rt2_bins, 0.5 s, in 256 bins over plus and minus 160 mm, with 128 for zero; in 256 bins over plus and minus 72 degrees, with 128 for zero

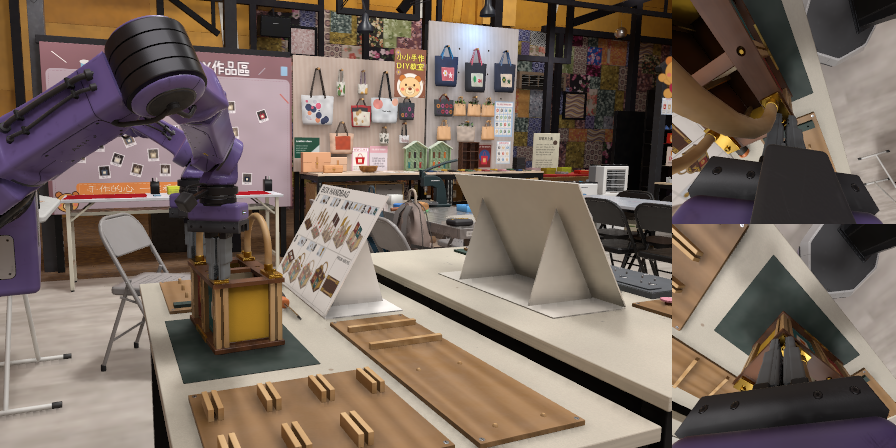R 408 -130 144, 0 0 -100, -76 65 0, 8. L 416 71 145, -1 0 -100, -76 65 0, 8. Base. Camera 143 -1082 363, 46 88 -14, 89 -46 0

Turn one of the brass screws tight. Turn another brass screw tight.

0 128 128 128 128 128 229 215 128 128 128 129 129 228 215 128 128 128
